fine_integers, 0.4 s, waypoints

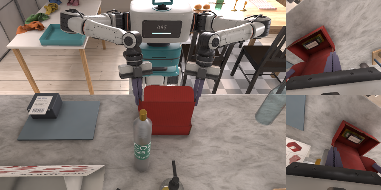R 533 -123 169, 39 9 -92, -28 96 -2, 2. L 539 118 169, 38 -11 -92, 33 94 3, 2. Base. Camera 1107 -127 776, -71 3 -70, 2 100 2
53329,-12289,16868,-3863,27063,529,169,53884,11788,16896,4639,27027,-578,167,0,0,0

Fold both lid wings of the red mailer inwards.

55508,-10413,15437,1058,25323,-73,0,55692,9739,15361,-839,25401,34,45,-1,2,2
